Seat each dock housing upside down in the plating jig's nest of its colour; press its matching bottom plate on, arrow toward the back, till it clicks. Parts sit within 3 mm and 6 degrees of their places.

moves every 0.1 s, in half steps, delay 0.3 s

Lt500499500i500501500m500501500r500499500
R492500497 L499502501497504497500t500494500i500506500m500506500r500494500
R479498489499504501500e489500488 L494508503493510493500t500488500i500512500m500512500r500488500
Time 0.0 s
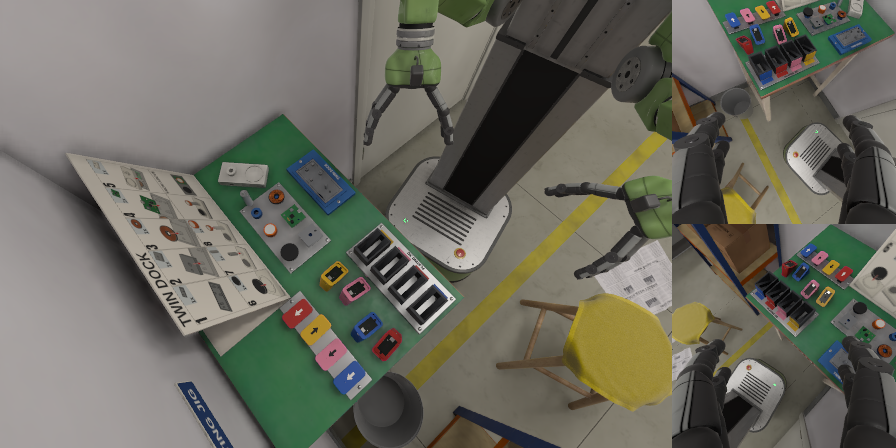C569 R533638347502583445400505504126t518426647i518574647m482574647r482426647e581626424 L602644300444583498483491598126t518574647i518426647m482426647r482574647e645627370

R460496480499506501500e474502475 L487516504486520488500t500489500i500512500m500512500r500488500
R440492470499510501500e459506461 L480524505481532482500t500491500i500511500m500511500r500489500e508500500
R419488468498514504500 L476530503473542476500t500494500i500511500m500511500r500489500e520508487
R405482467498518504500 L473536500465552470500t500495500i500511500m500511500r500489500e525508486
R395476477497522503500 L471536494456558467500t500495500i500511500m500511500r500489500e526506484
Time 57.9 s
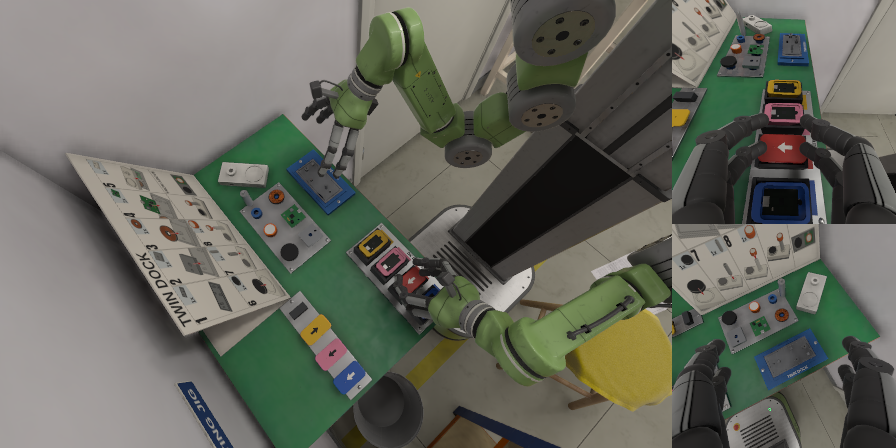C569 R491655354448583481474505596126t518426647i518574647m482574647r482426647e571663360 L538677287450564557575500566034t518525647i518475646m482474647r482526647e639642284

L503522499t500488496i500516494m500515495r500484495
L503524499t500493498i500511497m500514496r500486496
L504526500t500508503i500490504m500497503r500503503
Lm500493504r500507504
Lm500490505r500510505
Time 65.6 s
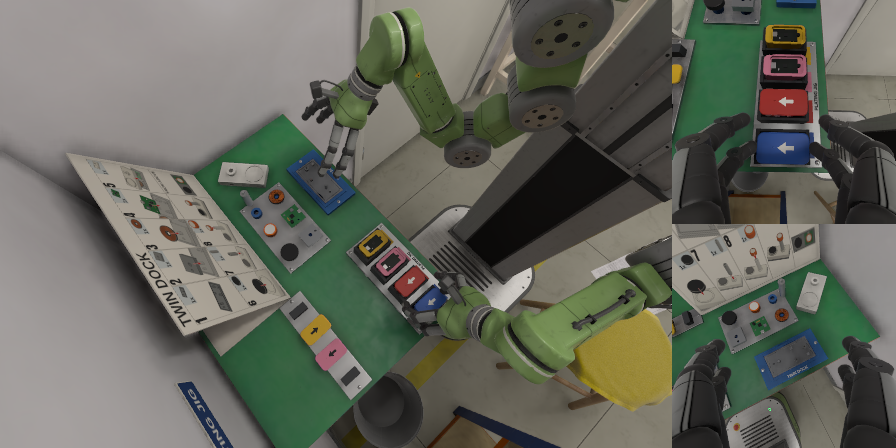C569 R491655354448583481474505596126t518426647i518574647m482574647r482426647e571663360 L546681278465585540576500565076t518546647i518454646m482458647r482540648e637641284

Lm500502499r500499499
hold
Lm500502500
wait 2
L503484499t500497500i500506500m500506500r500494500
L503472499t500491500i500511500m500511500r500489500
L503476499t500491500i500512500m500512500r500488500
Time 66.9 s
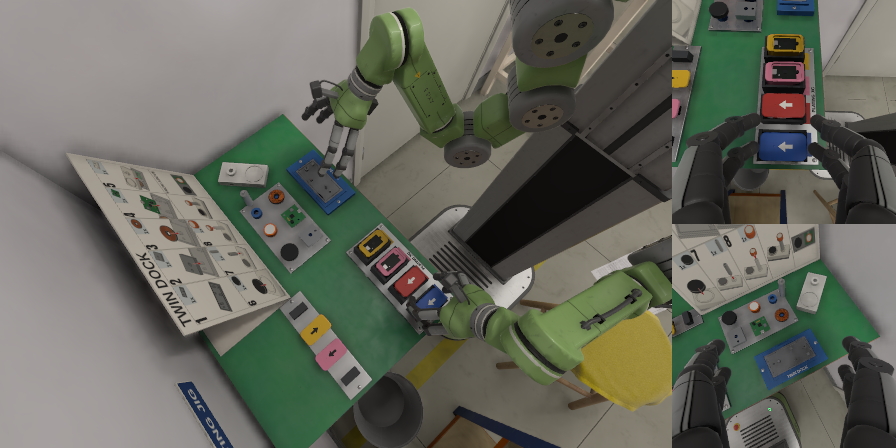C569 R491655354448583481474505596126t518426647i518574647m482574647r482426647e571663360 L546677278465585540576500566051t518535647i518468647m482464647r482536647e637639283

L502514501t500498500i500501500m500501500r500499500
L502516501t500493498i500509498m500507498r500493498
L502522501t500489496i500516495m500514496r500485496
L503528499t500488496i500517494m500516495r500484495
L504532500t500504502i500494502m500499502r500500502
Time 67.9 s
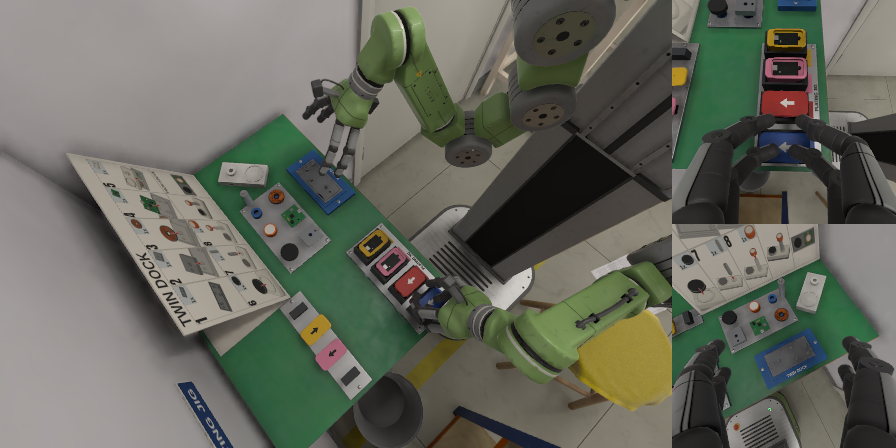C569 R492655354448583481474506596126t518426647i518574647m482574647r482426647e571663360 L546680277464585539575502566025t518521646i518480646m482487642r482513642e637641284

L503526502t500502500i500498500m500476507r500522507
L498498499504500498500t500508500i500492500m500467506r500531507
L487472491504500500500t500513500i500487500m500458504r500542505
L460468477508500505500t500516500i500483500m500456498r500544499
L435476460511500509500t500516500i500483500m500484497r500518497
L421494449512500510500m500502499r500498498
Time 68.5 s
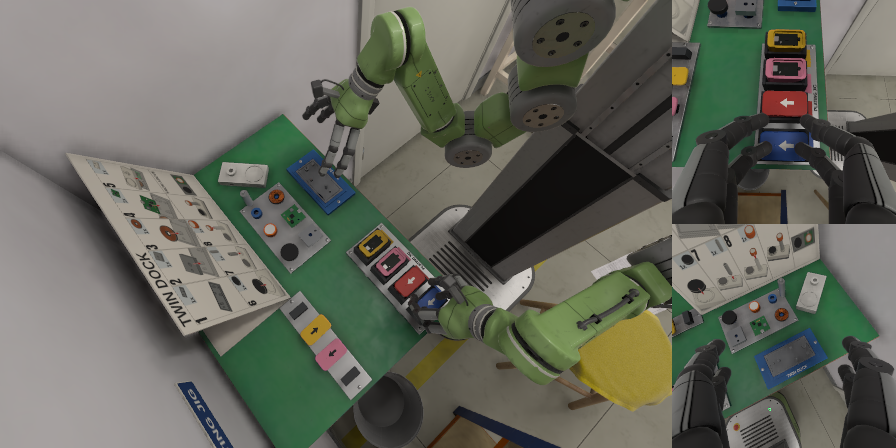C569 R491655354448583481474505596126t518426647i518574647m482574647r482426647e571663360 L546678277465585540575500566038t518527647i518473647m482469649r482530649e636640283

L414504445513500513500m500511500r500489499
L409510441513500513500m500509500r500490500
L409512441513500513500m500505500
L409512441512498515500
L412512445510498514500
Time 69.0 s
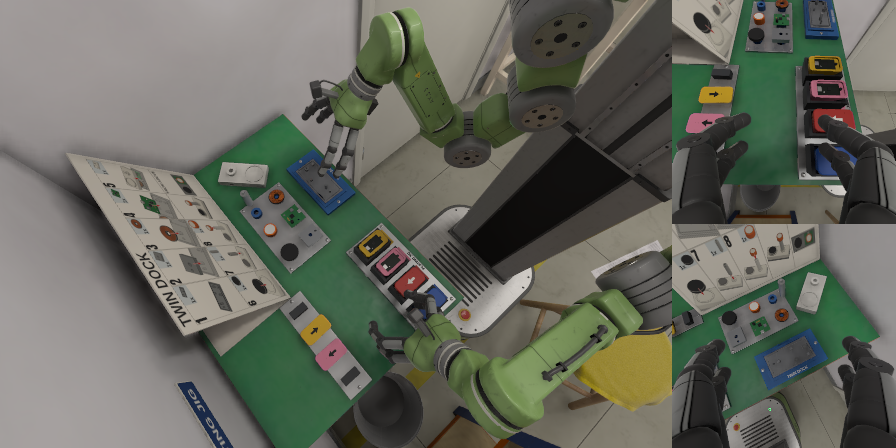C569 R491655354448583481474505596126t518426647i518574647m482574647r482426647e571663360 L526675266459577549576499565075t518545647i518455647m482450647r482549647e620638274

L422514452510498511500
L434516458508498510500
L456518472505498508500
L476516485
L492510495
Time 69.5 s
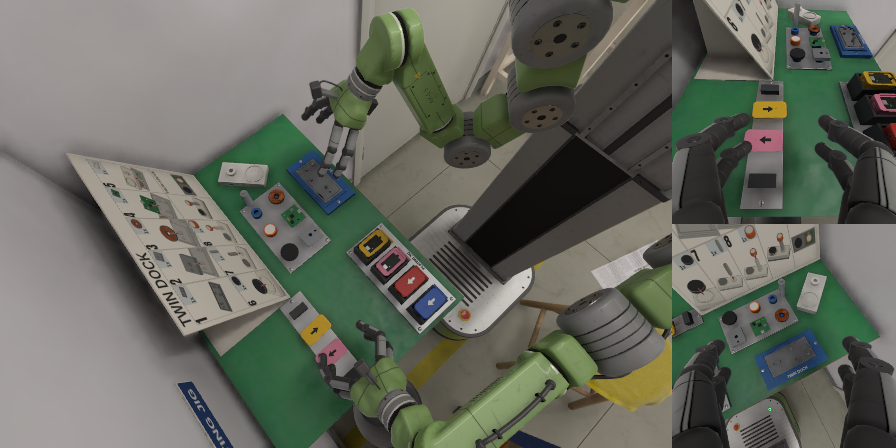C569 R491655354448583481474505596126t518426647i518574647m482574647r482426647e571663360 L503679252452566558576499565076t518546647i518454647m482454647r482546647e599634259

L501502498499498502500
hold
hold
hold
L497510505
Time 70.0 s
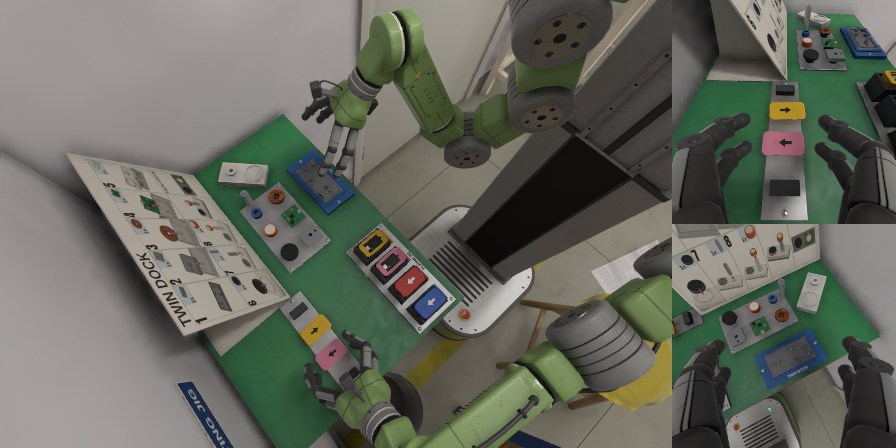C569 R491655354448583481474505596126t518426647i518574647m482574647r482426647e571663360 L498681248450564558576500565076t518546647i518454647m482454647r482546647e593633254

L495522508
L492530512
L492532512
L493524510
L498514506
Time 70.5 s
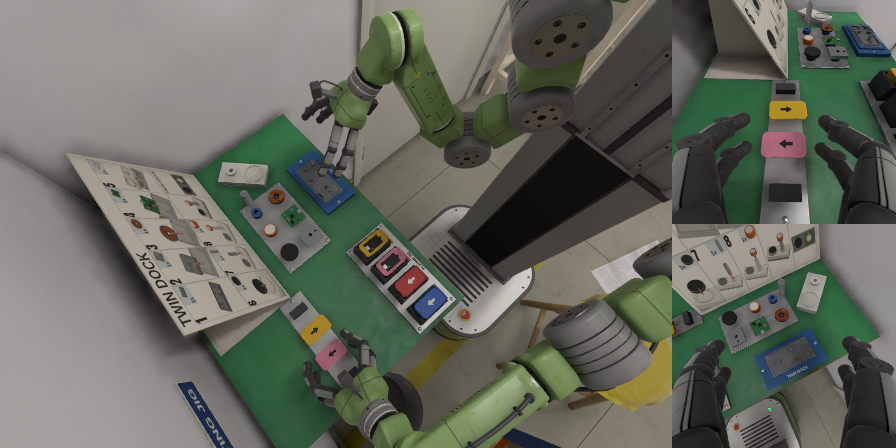C569 R491655354448584481474505596126t518426647i518574647m482574647r482426647e571663360 L496684249450564558576500565076t518546647i518454647m482454647r482546647e593633254

L501506503
hold
hold
Lm500509500r500492500
Lm500512500r500488500
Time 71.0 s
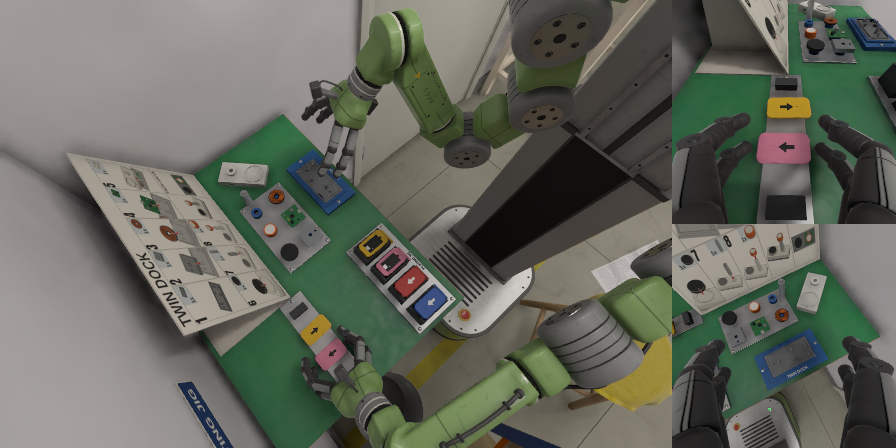C569 R491655354448583481474505596126t518426647i518574647m482574647r482426647e571663360 L495689251450564558576500565076t518546647i518454647m482454647r482546647e591635255

Lm500511500r500489500
Lm500510500r500490500
Lm500511499r500489499
Lr500489499
Lr500489499
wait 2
L502480501
L506458506
Re498498499 L516436523e525508521
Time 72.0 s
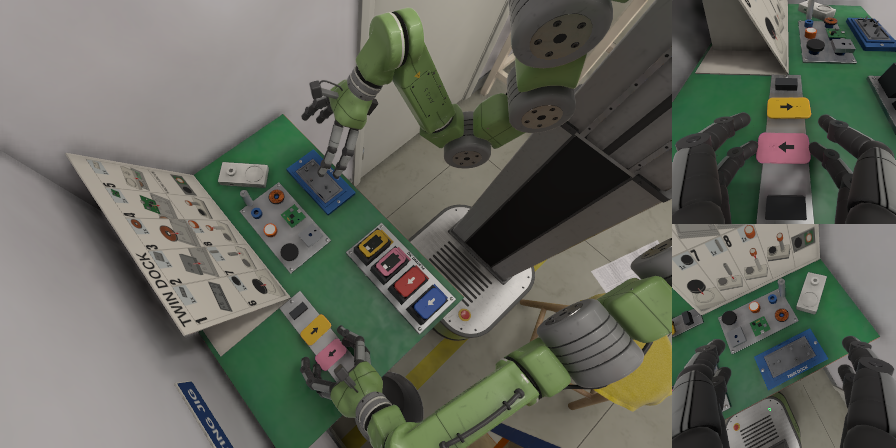C569 R491655354448583481474505596126t518426647i518574647m482574647r482426647e571663360 L495689251450564558576500565076t518546647i518454647m482462647r482538647e591635255

L533428545
L548442569
L561464587
L567484598503500499500
L569496599
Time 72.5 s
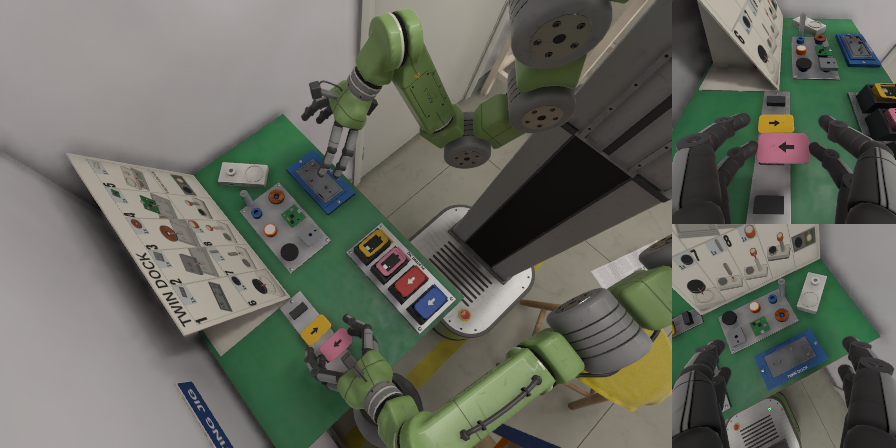C569 R491655354448584481474505596126t518426647i518574647m482574647r482426647e571663360 L499676257449565557575501566076t518546647i518454647m482462647r482538647e596636259

L569502599503500499500
L566502597
L563502591
L557504582
L542506560
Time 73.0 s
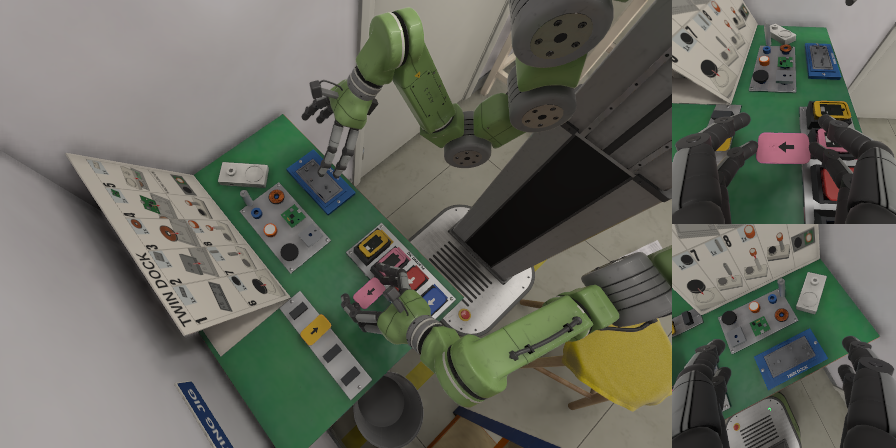C569 R491655354448584481474505596126t518426647i518574647m482574647r482426647e571663360 L516673283449564557574500567076t518546647i518454647m482462647r482538647e617642275

L527508536500500500500
L514504516
hold
hold
hold
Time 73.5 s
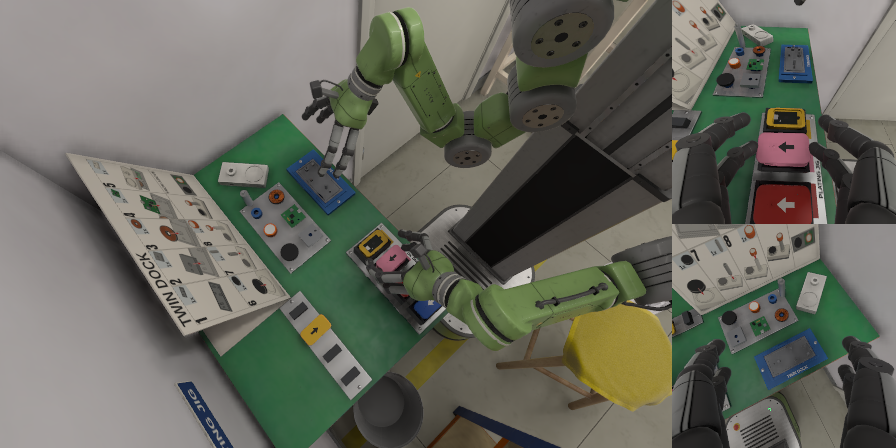C569 R491655354448583481474505596126t518426647i518574647m482574647r482426647e571663360 L527675299449565556574500567076t518546647i518454647m482462647r482538647e633645283

L503510499
L503520499
L500522500
L500518500
L502514501
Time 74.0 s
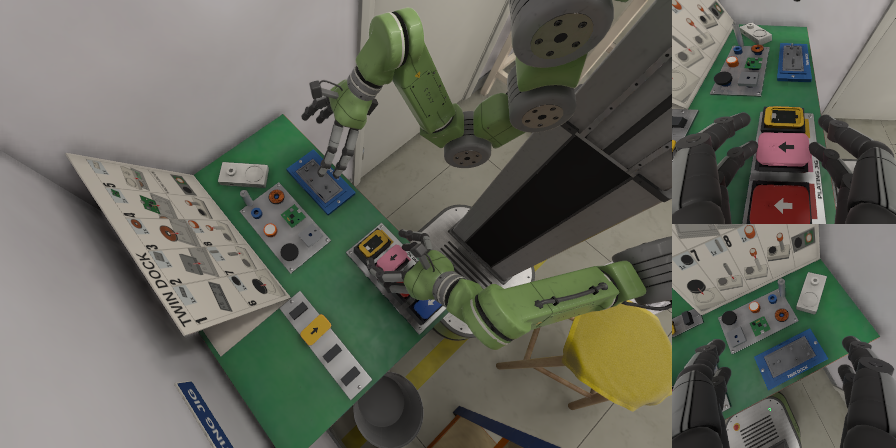C569 R491655354448583481474505596126t518426647i518574647m482574647r482426647e571663360 L528676299449565557574500567076t518546647i518454647m482462647r482538647e633645283

L503510499
L503506499
hold
hold
Lm500487500r500513500
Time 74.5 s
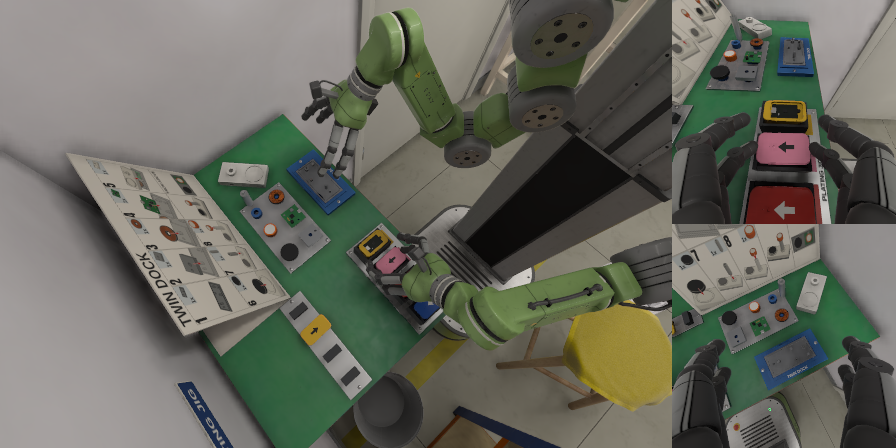C569 R491655354448584481474505596126t518426647i518574647m482574647r482426647e571663360 L527680299449564557574500567076t518546647i518454647m482462647r482538647e634646283

hold
Lm500487500r500513500
L502498501m500492499r500508499
Lm500499499r500501499
Lm500502499
Lm500503500r500498500
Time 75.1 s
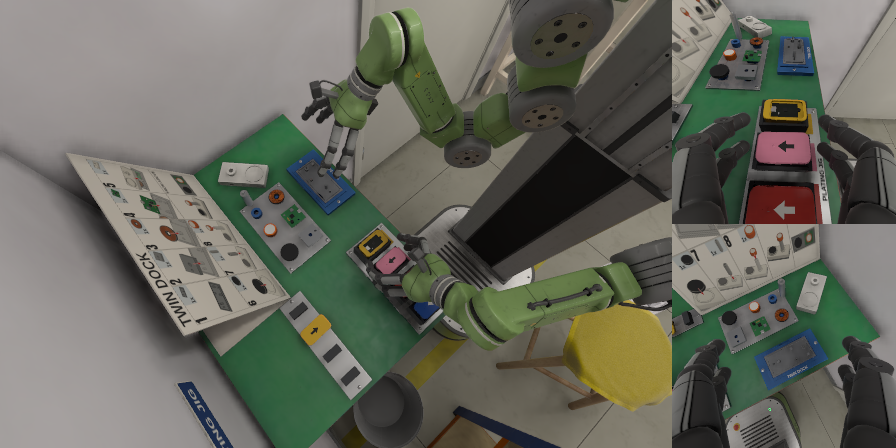C569 R491655354448583481474505596126t518426647i518574647m482574647r482426647e571663360 L527681299449565557574500567076t518546647i518454647m482450647r482550648e634646283

hold
Lr500499500
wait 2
L502484501t500497500i500505500m500505500r500495500
L503472499t500491500i500511500m500511500r500490500
L503474499t500490500i500512500m500512500r500488500
L504484498t500489500i500512500m500512500r500488500
L506494499t500488500i500512500m500512500r500488500
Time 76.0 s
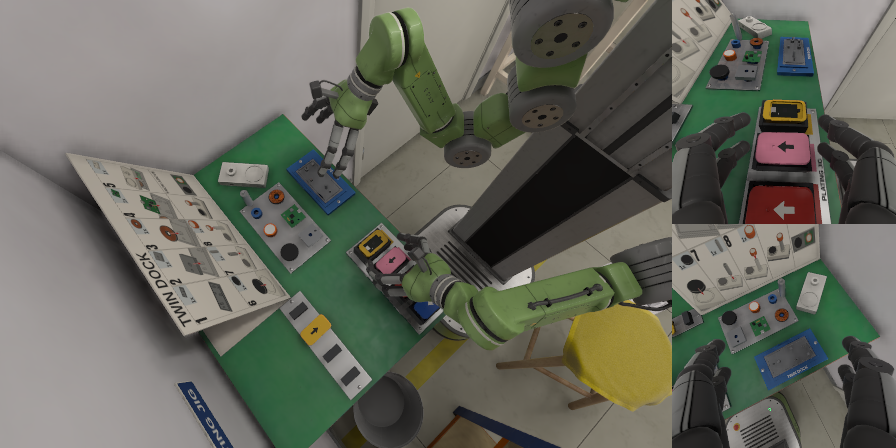C569 R491655354448584481474505596126t518426647i518574647m482574647r482426647e571663360 L527680299449564557574500567075t518545647i518455647m482452647r482549647e634646283

L504500498t500488500i500511500m500512500r500488500
L504506498t500495500i500505500m500511500r500488500
L503510499t500495500i500504500m500505500r500495500
L502512501t500499500i500501500m500501500
L502514501t500494498i500508498m500506498r500494498
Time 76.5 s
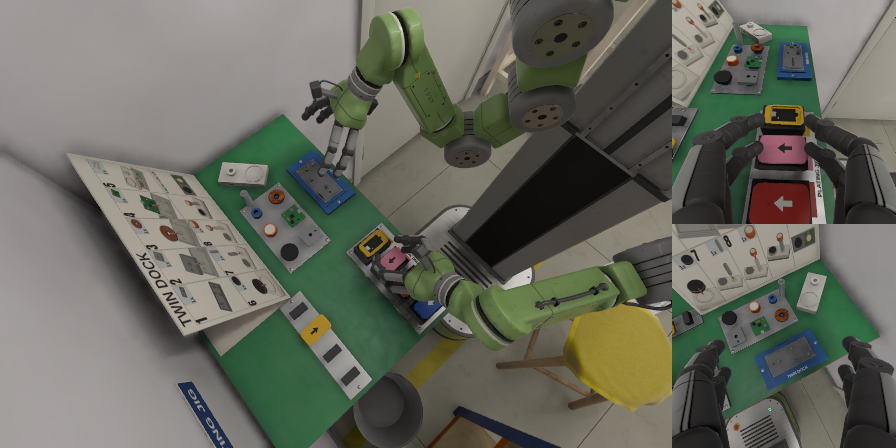C569 R491655354448583481474505596126t518426647i518574647m482574647r482426647e571663360 L528676298449564557574500567039t518528647i518473647m482469647r482531647e634645283

L503518499t500490497i500515496m500513496r500486496
L504524500t500488496i500517494m500517495r500483495
L504526500t500503501i500495501m500499501r500500501
L504528500m500494503r500504502
L503526499i500488504m500490504r500509504
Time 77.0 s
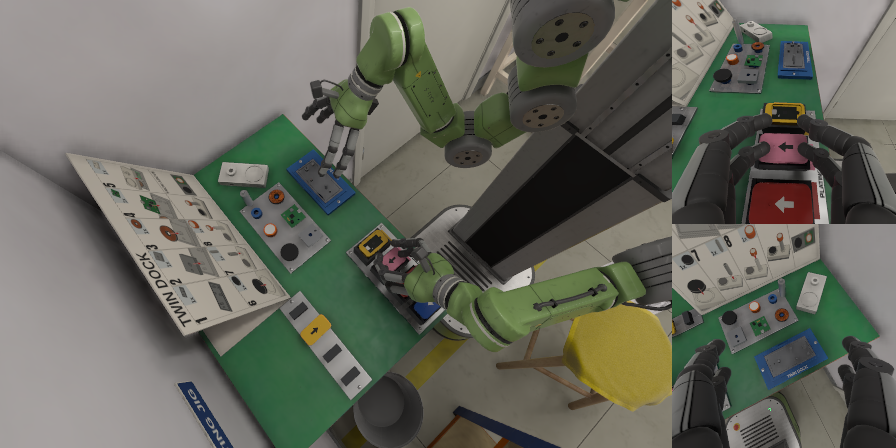C569 R491655354448583481474505596126t518426647i518574647m482574647r482426647e571663360 L528678298448564557574501567022t518520645i518482645m482478645r482523645e634646283

Lt500503501m500488505r500510505
Lm500486505r500511505
Lm500485505r500513505
L502522501t500503500i500497500m500480505r500517505
L498498496t500508500i500492500m500472504r500525505
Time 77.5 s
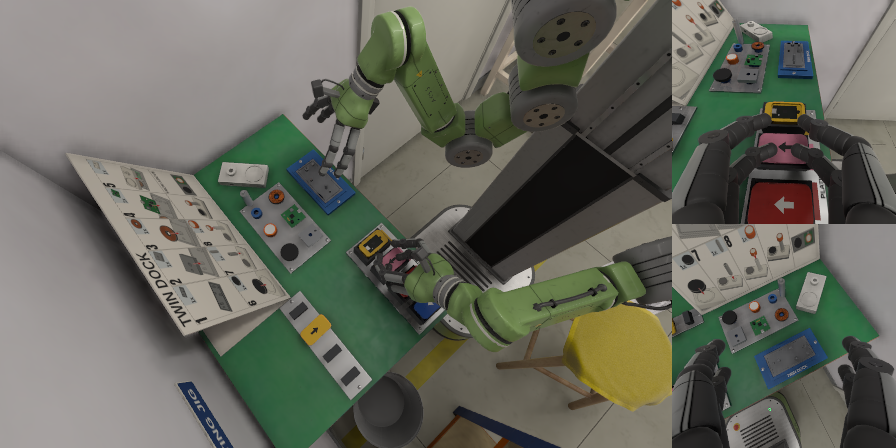C569 R492655354448583481474505596126t518426647i518574647m482574647r482426647e571663360 L528678298448564557574501567029t518523646i518477647m482485644r482516644e634646283

Re500498500 L489474491497500493500t500513500i500487500m500463503r500534504e478496493
L466470476490500489500t500516500i500483500m500461498r500538499
L443478459484500487500t500516500i500483500m500484498r500516498
L429494444480500483500m500501499r500501498
L421506437477500480500m500509500r500492500
L416512434475500479500i500498500m500508500
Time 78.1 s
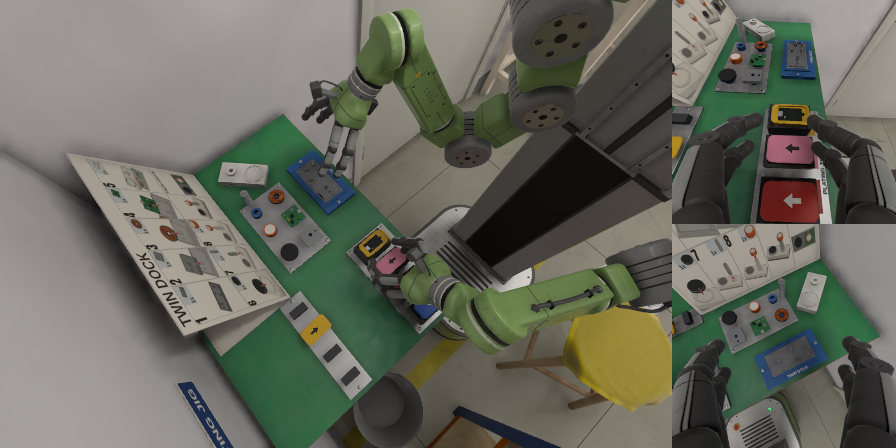C569 R491655354448584481474505596126t518426647i518574647m482574647r482426647e571663360 L525675295451568555574499567054t518535647i518466647m482451648r482547648e629645282

L415514433474498478500r500496500
L416514434474498478500
L421514437474498481500
L432516447478498483500
L446516455480498487500
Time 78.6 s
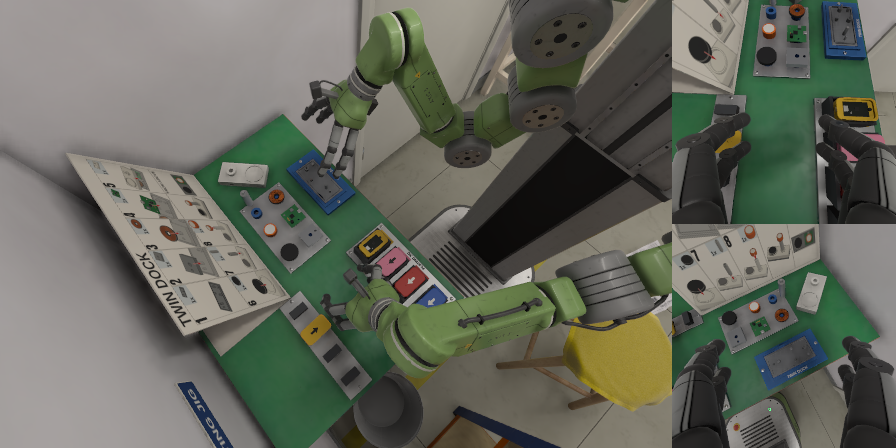C569 R491655354448583481474505596126t518426647i518574647m482574647r482426647e571663360 L503677279466585540574499567076t518546647i518454647m482453646r482547647e599634274

L465516470487500494500
L480516483494500498500
hold
hold
L503500499
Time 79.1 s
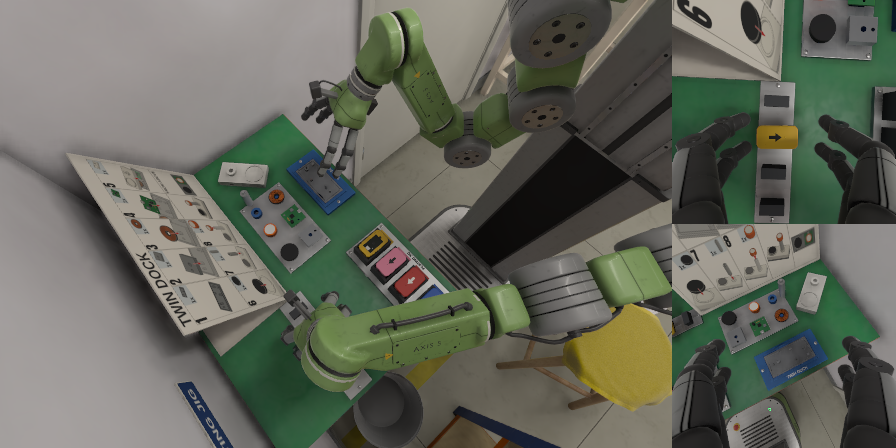C569 R491655354448584481474505596126t518426647i518574647m482574647r482426647e571663360 L487682265479595525574499567076t518546647i518454647m482453646r482546647e575620269

hold
hold
hold
L503510502
L502522504500498500500
L501528506
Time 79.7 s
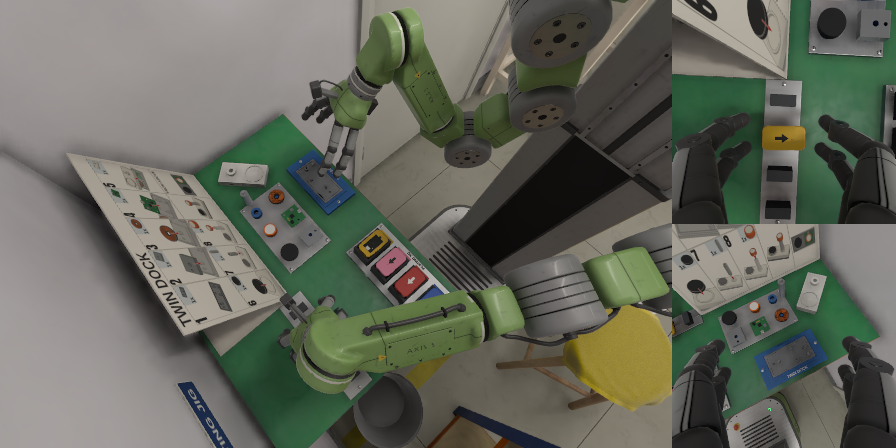C569 R491655354448584481474505596126t518426647i518574647m482574647r482426647e571663360 L486683264479595523574500567076t518546647i518454647m482453646r482546647e574620268

L500528504
L501524503
L502516501
L502506501
hold
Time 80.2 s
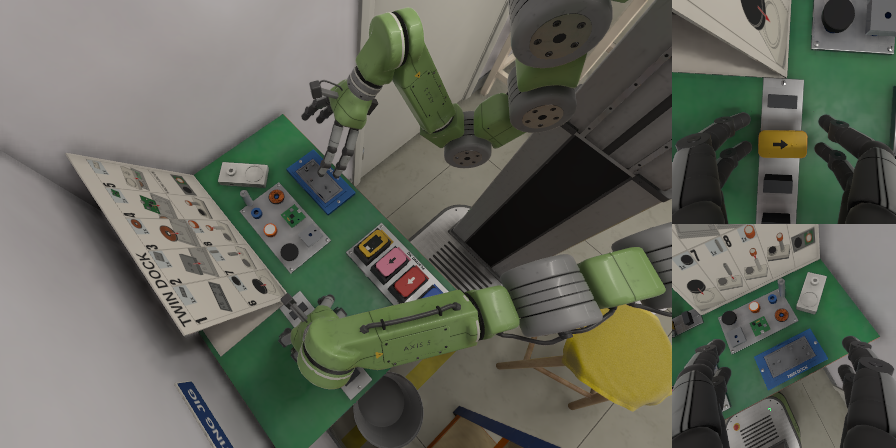C569 R491655354448584481474505596126t518426647i518574647m482574647r482426647e571663360 L485689265479595523573499568076t518546647i518454647m482453646r482546647e573621269

hold
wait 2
Lm500509500r500490500
Lm500511500r500488500
Lm500511500r500489500
Lm500509500r500490500
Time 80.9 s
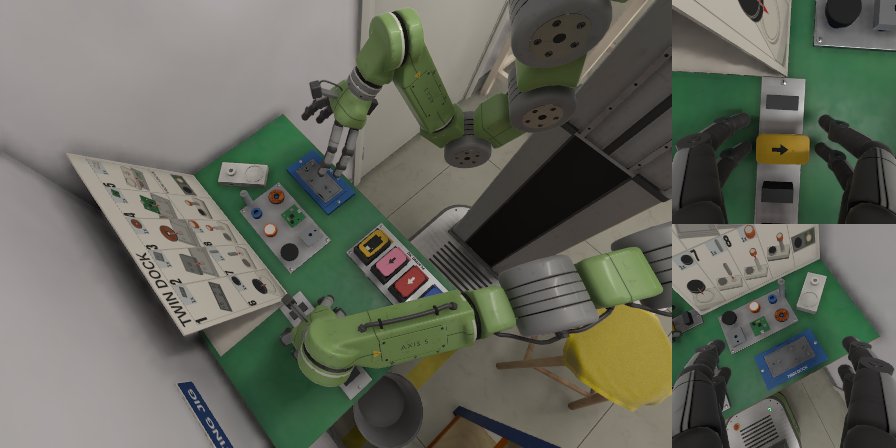C569 R491655354448584481474505596126t518426647i518574647m482574647r482426647e571663360 L485691265479595523573500568076t518546647i518454647m482453646r482546647e573622269

L503498499m500510500r500489500
Lr500489499
hold
hold
Lr500490499
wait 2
L504482500497502501500
L504466500497508501500
L505460503492522502500
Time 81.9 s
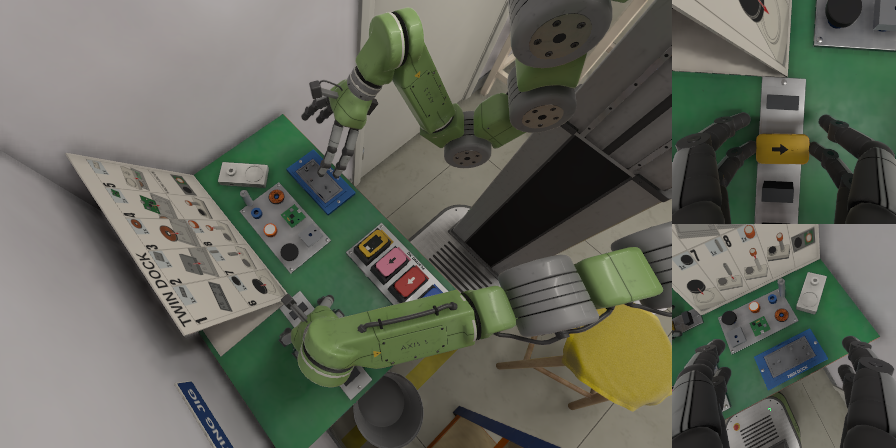C569 R491655354448584481474505596126t518426647i518574647m482574647r482426647e571663360 L485691265479595523573500568076t518546647i518454647m482461647r482537647e573622269

L508464505486538503500
L513464513481556504500
L518462521478570505500
L525464528477578502500
L532468532477582499500
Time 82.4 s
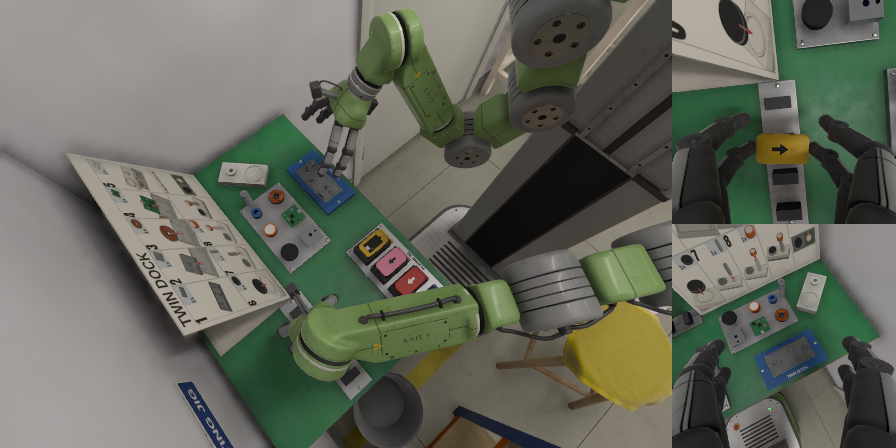C569 R491655354448584481474505596126t518426647i518574647m482574647r482426647e571663360 L486683266482596520586506551076t518546647i518454647m482461647r482537647e573620270

L536476537478586498500
L538484541479586496500
L539492542482586495500
L539496542484586492500
L539498542485586490500
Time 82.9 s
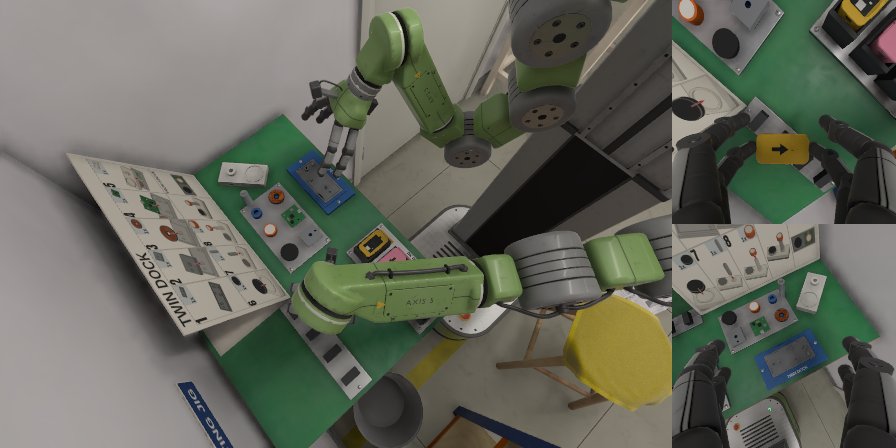C569 R491655354448584481474505596126t518426647i518574647m482574647r482426647e571663360 L493676274492599509597510477076t518546647i518454647m482461647r482537647e575620277

L539498542486586489500
L539500542488586485500
L538500541492586483500
L538500541493586481500
L539500542494586480500
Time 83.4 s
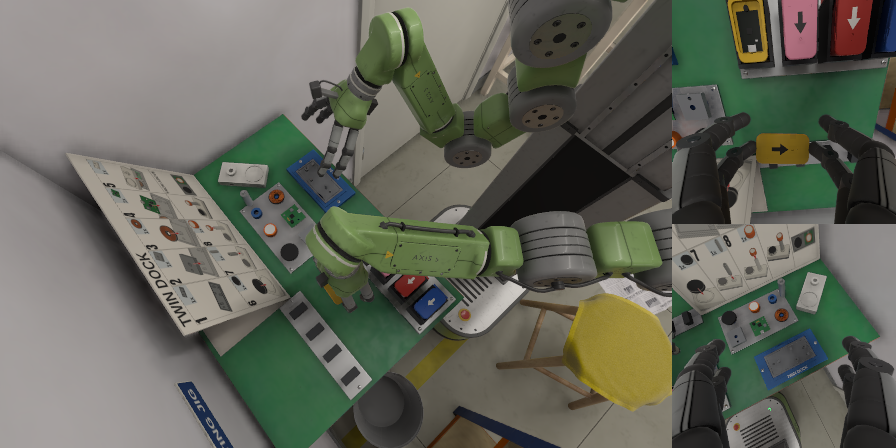C569 R491655354448584481474505596126t518426647i518574647m482574647r482426647e571663360 L503675285502600496551496414076t518546647i518454647m482461647r482537647e579623285

L539500542495584478500
L538500541498582477500e508490529
L536500537499578476500e507478526
L533502533501570477500e505480525
L528502527501556479500
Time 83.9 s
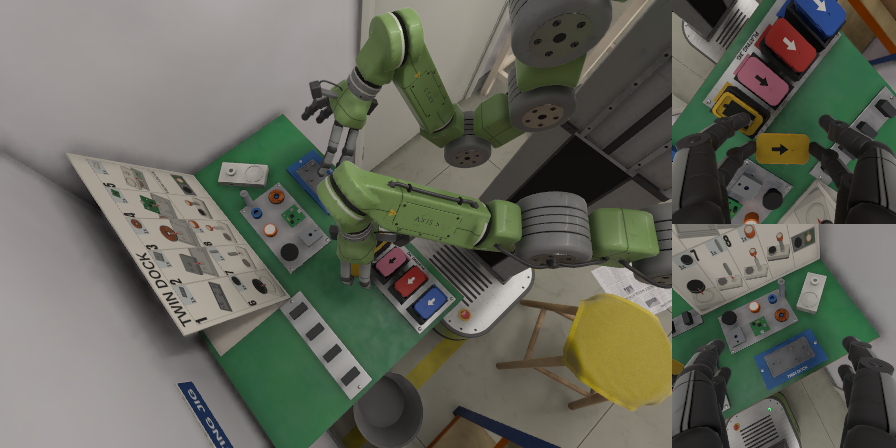C569 R491655354448584481474505596126t518426647i518574647m482574647r482426647e571663360 L513675296512598485473488404076t518546647i518454647m482461647r482537647e581624293

L523502524501542484500
L519504519502526489500e504494512
L516506515502514494500e507494507
L512502508e505496503
Le502500501
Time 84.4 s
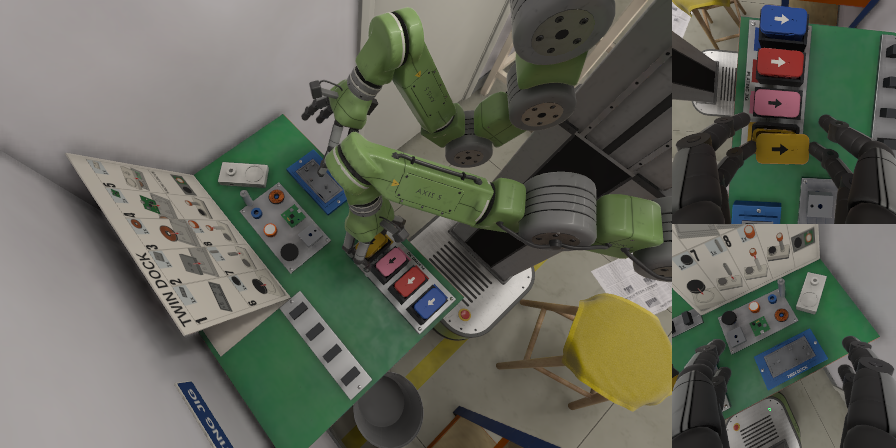C569 R491655354448584481474505596126t518426647i518574647m482574647r482426647e571663360 L520676304520595476426498432076t518546647i518454647m482461647r482537647e583621299

hold
hold
L502510501
L502520501
L503520499
L503516499
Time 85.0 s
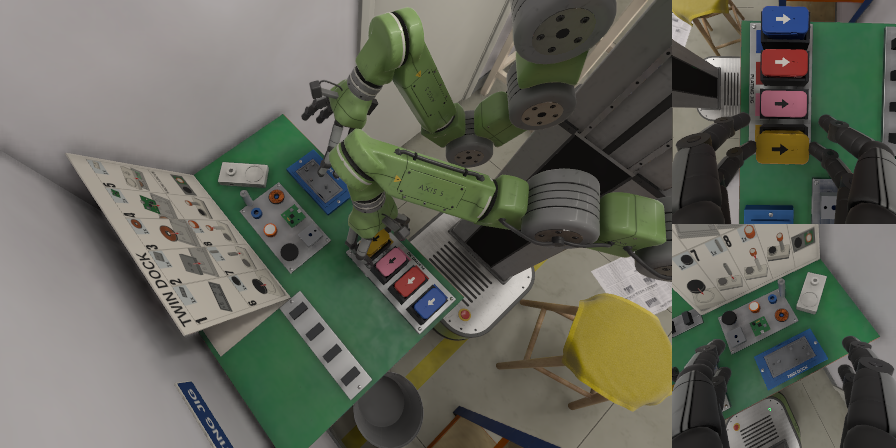C569 R491655354448584481474505596126t518426647i518574647m482574647r482426647e572662360 L522677305520595476424500435076t518546647i518454647m482461647r482537647e584621300

L504512500501500503500
L504510500
hold
hold
hold
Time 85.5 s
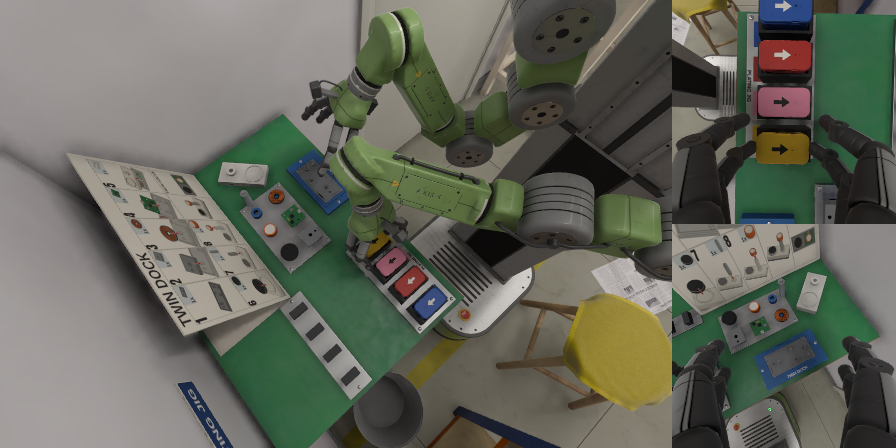C569 R491655354448584481474505596126t518426647i518574647m482574647r482426647e572662360 L522681305520595476424500435076t518546647i518454647m482461647r482537648e584624300

hold
Lm500489500r500513500
L503500499m500487500
Lm500487500r500513500
Lm500492499r500509499
Lm500499499r500502499
Lm500502499r500499499
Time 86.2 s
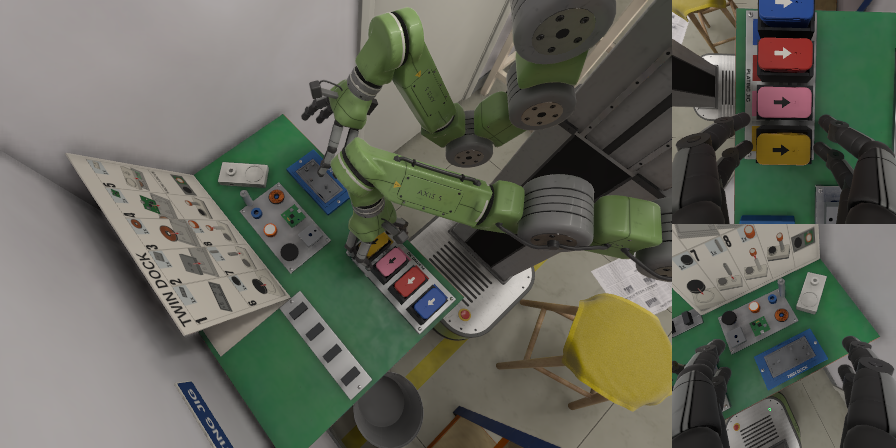C569 R491655354448583481474505596126t518426647i518574647m482574647r482426647e572662360 L522682305520595476424499435076t518546647i518454647m482452648r482547648e584625300

hold
hold
Lm500501500
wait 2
L503484499t500497500i500505500m500506500r500495500
L503470499t500491500i500511500m500511500r500489500
L503472499t500490500i500512500m500512500r500488500
L504486500t500489500i500512500m500512500r500488500
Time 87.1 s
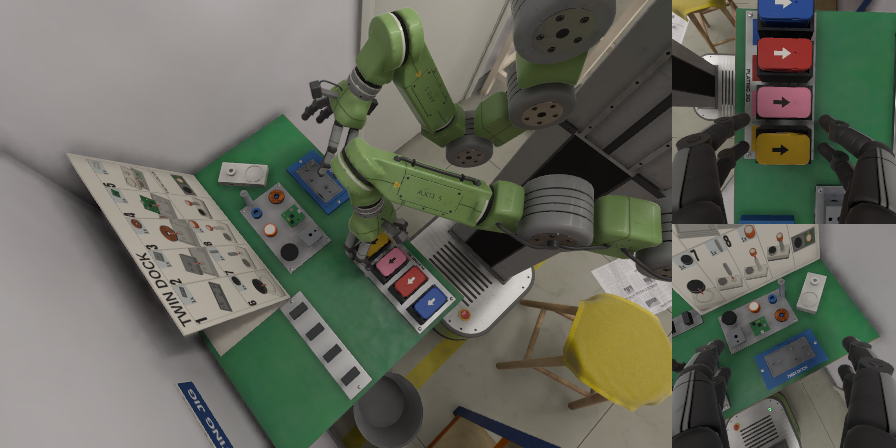C569 R491655354448584481474505596126t518426647i518574647m482574647r482426647e572662360 L522682305520595476424499435076t518546647i518454647m482450646r482550647e584625300

Lt500489500i500512500m500512500r500488500
L504500500t500488500i500511500m500512500r500488500
L504506500t500495500i500506500m500511500r500488500
L504510500t500495500i500504500m500505500r500495500
L503514499t500499500m500501500
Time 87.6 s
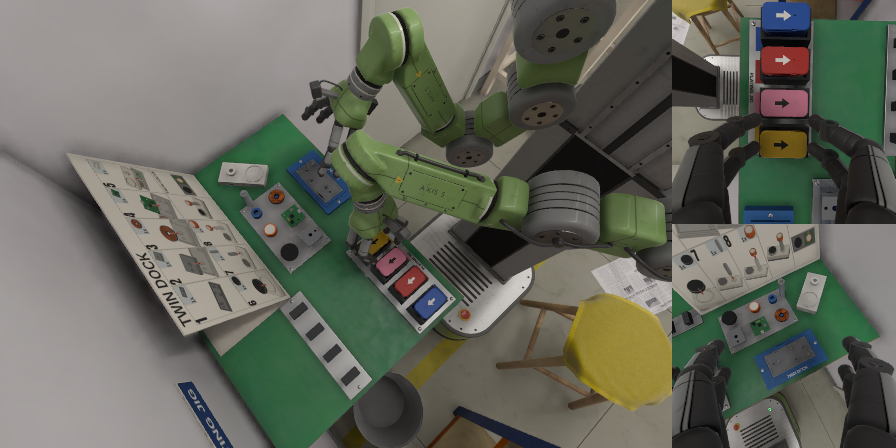C569 R491655354448583481474505596126t518426647i518574647m482574647r482426647e572662360 L522678305520595476424499435048t518532647i518469647m482466646r482535647e584622300

L503516499t500493498i500509497m500507498r500493498
L503524499t500488496i500518494m500516495r500484495
L504530500t500485495i500522492m500522493r500479493
L506532499499500497500t500490497i500514495m500518495r500483495
L507532497t500509504i500486505m500492505r500509505
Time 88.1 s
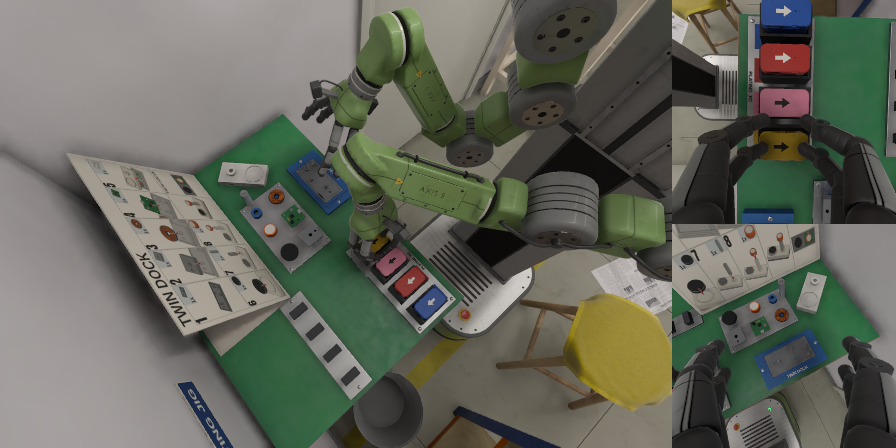C569 R491655354448583481474505596126t518426647i518574647m482574647r482426647e572662360 L522679305519595476424499435030t518524646i518478646m482474646r482525646e584623300

Lm500483508r500518508
L508526498m500479509r500522509
Lm500475510r500525510
Lt500501500i500498500m500472511r500529510
L508522498t500501500i500498500m500468511r500533511
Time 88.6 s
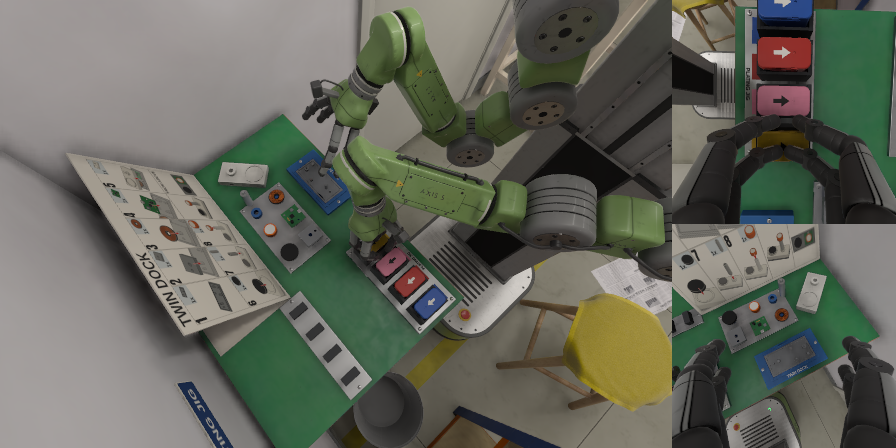C569 R491655354448583481474505596126t518426647i518574647m482574647r482426647e572662360 L521681305518596477424499435020t518519646i518484645m482492639r482508640e584624300

L508494498t500507500i500493500m500458509r500542509
L509464497t500512500i500488500m500449505r500550504
L507442497t500516500i500484500m500449497r500549496
L503424499t500517500i500482500m500481496r500517496
L506426499t500518500i500481500m500500498r500499499
